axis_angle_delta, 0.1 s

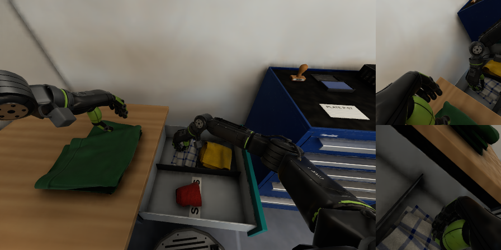R 527 -17 684, 0 -3 -100, 21 98 -3, 0, tips 16 42 122, 21 55 124, 4 58 125, -12 58 122, -28 60 110. L 435 180 998, 16 -12 -98, -80 56 -20, 40, tips 15 -19 124, 21 -74 125, 4 -74 125, -13 -75 122, -27 -77 109. Base. Head -6 46. Camera 103 -6 1303, 69 -7 -72, -10 -100 0

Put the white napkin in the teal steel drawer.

right position: 0.0 0.1 -0.8; rotation: -0.98 0.17 0.10 0.9; gripper: 0.0; thumb: 0.1 1.0 -0.3; index: 0.0 -0.5 -0.1; middle: 0.0 -0.2 -0.1; ring: 0.0 -0.1 0.0; little: 0.0 -0.1 0.0
left position: 0.0 0.0 0.0; thumb: 0.0 0.0 0.0; index: 0.0 0.0 0.0; middle: 0.0 0.0 0.0; ring: 0.0 0.0 0.0; little: 0.0 0.0 0.0
base: 0.0 0.0 0.0
head: 0.1 0.0
